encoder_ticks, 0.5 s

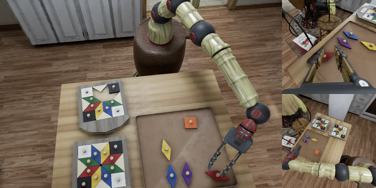R joints -31 42 41 20 133 -62 81, 883 295 75, 60 -40 -69, -55 -84 1, 40. Torso joints 65. Base. Camera 1160 16 1025, -54 -7 -84, -11 99 -1
1701,2530,2513,2271,3562,1340,2968,40,65,0,0,2048

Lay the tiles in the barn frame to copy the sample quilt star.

1696,2584,2465,2251,3581,1338,2944,40,65,0,0,2048
